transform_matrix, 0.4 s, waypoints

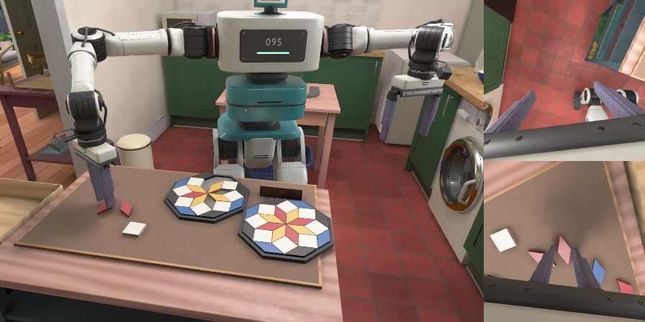R 429 -481 37, 0 0 -100, -73 -68 0, 38. L 350 360 166, 0 0 -100, 20 -98 0, 128. Base. Camera 1180 -199 545, -88 9 -48, 10 100 1
right matrix: 0.679 -0.734 0.000 0.429 -0.734 -0.679 0.003 -0.481 -0.002 -0.002 -1.000 0.037; gripper: 0.038
left matrix: 0.980 0.199 0.001 0.350 0.199 -0.980 -0.004 0.360 0.000 0.004 -1.000 0.166; gripper: 0.128
base: 0.000 0.000 0.000

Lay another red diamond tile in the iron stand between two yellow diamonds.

right matrix: 0.678 -0.735 0.000 0.429 -0.735 -0.678 0.003 -0.481 -0.002 -0.002 -1.000 0.027
